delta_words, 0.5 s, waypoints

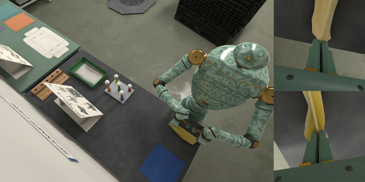R 328 1110 330, 0 100 0, -59 1 -81, 2. L 491 1110 208, -1 100 -1, 59 1 80, 2. Base. Camera 1227, 3 88 47, 100 -4 0

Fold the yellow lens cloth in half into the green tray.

R left 19 up 53 near 26 tipaway 0 close 2 L left 18 up 54 near 26 tipaway 0 close 2
